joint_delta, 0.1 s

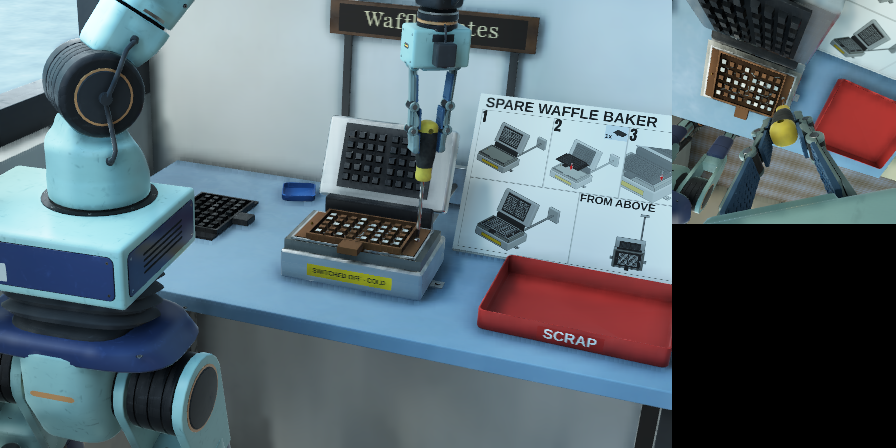R joints 48 35 8 85 -5 61 -68, 440 -368 259, 0 1 -100, 50 -87 -1, 31. Torso joints 431. Base. Camera -1012 -571 713, 90 22 -39, 25 -97 4

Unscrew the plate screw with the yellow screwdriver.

R456495436505539496747491
